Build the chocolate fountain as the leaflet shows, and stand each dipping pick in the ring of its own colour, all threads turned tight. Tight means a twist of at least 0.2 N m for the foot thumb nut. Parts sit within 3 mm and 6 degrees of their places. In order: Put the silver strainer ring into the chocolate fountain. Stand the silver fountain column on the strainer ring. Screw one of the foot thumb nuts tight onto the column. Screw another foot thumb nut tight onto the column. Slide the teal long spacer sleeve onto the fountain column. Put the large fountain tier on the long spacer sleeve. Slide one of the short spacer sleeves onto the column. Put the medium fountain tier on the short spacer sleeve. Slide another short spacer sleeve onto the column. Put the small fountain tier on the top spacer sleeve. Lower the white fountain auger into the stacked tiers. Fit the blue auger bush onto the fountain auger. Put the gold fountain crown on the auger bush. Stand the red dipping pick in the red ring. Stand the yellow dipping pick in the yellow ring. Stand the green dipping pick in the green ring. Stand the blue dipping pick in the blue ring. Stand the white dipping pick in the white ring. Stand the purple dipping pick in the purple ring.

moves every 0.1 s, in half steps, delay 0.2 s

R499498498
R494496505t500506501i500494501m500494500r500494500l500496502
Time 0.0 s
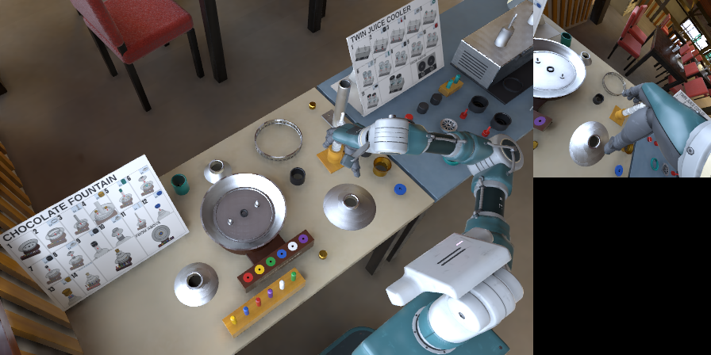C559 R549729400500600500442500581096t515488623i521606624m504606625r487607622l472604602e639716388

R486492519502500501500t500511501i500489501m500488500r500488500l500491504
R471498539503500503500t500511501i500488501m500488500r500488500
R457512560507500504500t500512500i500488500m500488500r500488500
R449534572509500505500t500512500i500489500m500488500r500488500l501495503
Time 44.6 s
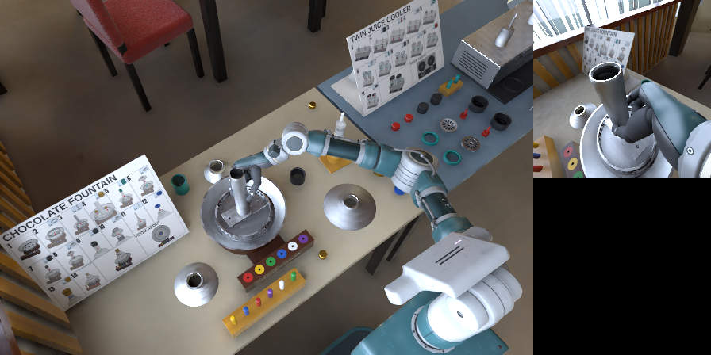C559 R481755388473572436409502541020t514522624i515569625m506545562r490543556l478542551e596732390

R501512498
R501496498
hold
hold
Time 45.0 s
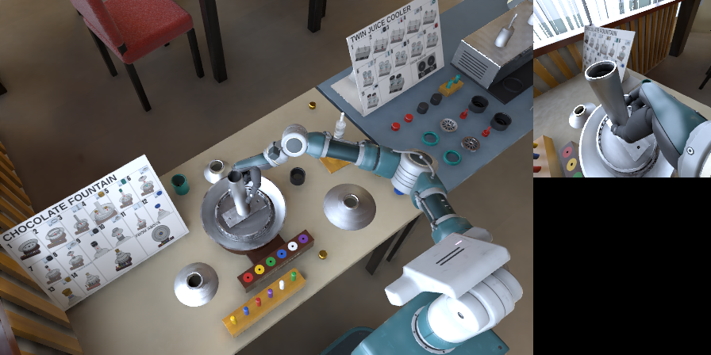C559 R481756388473572436409502541020t516522624i516569625m506545562r490543556l478542551e596733390

hold
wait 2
R502500499500494500500
R502502499500488500500
hold
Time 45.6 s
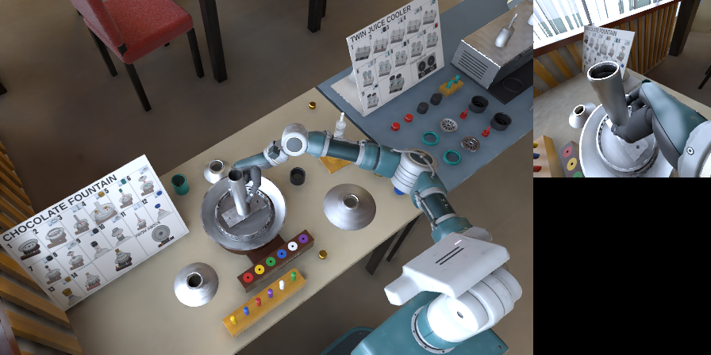C559 R481756388473572436409502541020t516522624i515569625m506545562r490543556l478542551e596733390

hold
R502500499501506498500t502538485
R503500497501514498500
R503502497501518498500
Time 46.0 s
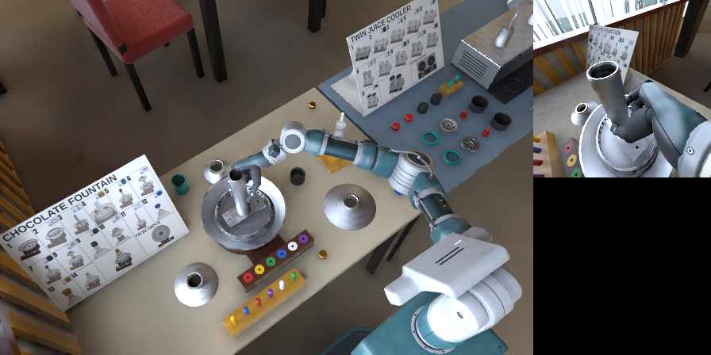C559 R481756388476572435407502536020t517522624i515569625m506545562r490543556l478542551e595733390

R502502499500516500500
R502502499
hold
R500502500501494498500
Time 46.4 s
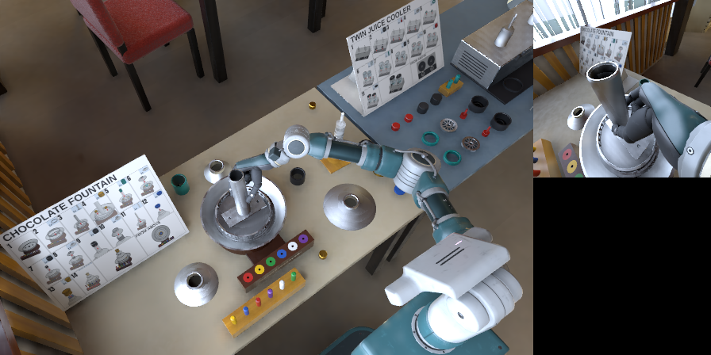C559 R481756388470572437411502545020t515522624i516569625m506545562r490543556l478542551e598733390

R499502502501490498500
R500502500500492500500
R502502499500496500500
hold
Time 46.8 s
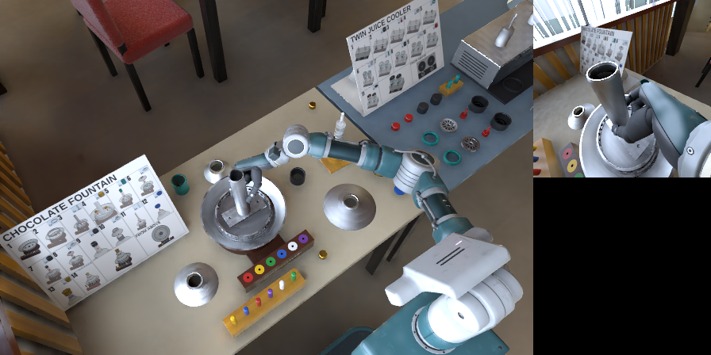C559 R481756388472572436409502542020t515522624i516569625m506545562r490543556l478542551e596733390

hold
R500504500501488498500
R499506502501478498500
R498506501501482498500
